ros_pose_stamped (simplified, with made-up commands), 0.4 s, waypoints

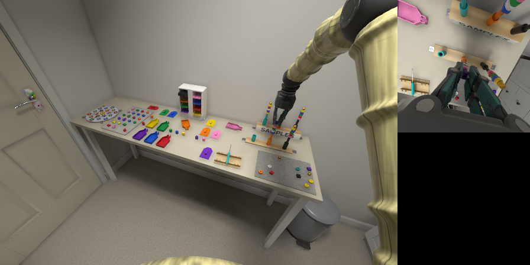R 893 -310 987, 1 0 -100, -24 -97 0, 15. Camera 136 11 1455, 78 11 -62, 14 -99 0
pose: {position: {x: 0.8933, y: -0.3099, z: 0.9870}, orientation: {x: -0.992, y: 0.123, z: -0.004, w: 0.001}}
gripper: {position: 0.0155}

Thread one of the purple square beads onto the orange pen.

pose: {position: {x: 0.8938, y: -0.3091, z: 0.9826}, orientation: {x: -0.992, y: 0.129, z: -0.004, w: 0.001}}
gripper: {position: 0.0001}
